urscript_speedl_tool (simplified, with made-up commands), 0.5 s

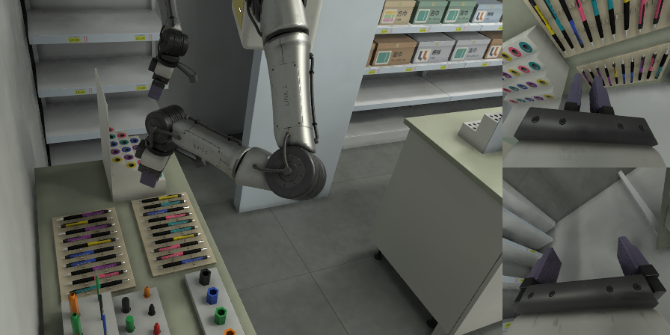R -230 728 1389, -31 95 0, -1 0 -100, 94. L -163 712 886, -24 97 6, -16 2 -99, 17. Base. Camera 871, 7 59 80, 99 -12 0

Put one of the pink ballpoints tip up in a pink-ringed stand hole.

right: speedl(in_tool([0.000, 0.000, 0.000, 0.00, 0.00, 0.00]), a=5)
right: rq_move(0)
left: speedl(in_tool([0.016, -0.024, 0.062, 0.50, -0.02, 1.68]), a=5)
left: rq_move(210)
set_base([0.000, 0.000, 0.000])
